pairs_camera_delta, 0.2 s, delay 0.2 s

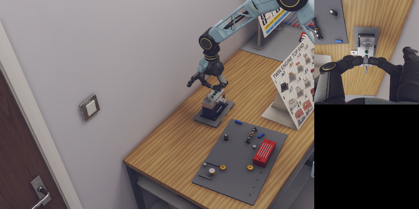R 259 -80 1963, 10 73 67, -82 -32 47, 11, tips 0 -21 158, 30 106 171, 0 13 160, -30 106 171. Camera 1424, -14 -75 -65

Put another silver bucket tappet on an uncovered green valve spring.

position x=+1 y=+15 z=+27 rotation rx=+0.4 ry=-0.3 rz=+0.0 grip=-11 thumb thumb_x=+0 thumb_y=+2 thumb_z=-1 index index_x=+0 index_y=+0 index_z=+0 middle middle_x=+0 middle_y=-4 middle_z=-2 ring ring_x=+0 ring_y=+1 ring_z=-1
